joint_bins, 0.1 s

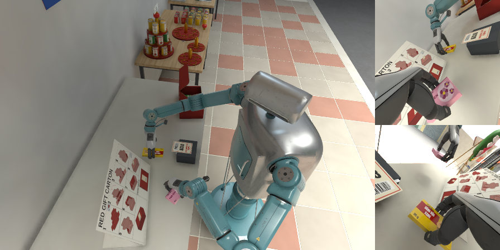R joints 61 26 -47 60 83 -75 -65, 574 -171 848, 0 0 -100, 15 99 0, 49, tips 15 14 124, 21 78 125, 4 79 125. L joints 62 46 -65 119 52 -65 25, 464 118 917, 1 0 -100, -74 67 -1, 51, tips 15 -14 125, 21 -80 125, 4 -80 125. Torso joints 300. Base. Camera 502 575 1912, -11 -66 -75, -99 12 4

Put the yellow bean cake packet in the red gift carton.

124 137 130 154 127 126 145 92 128 128 128 128 128 128 128 128 128 128 128 128 128 128 128 128 96 128 128 128 128 128 128 128 128 128 128 128 128 128
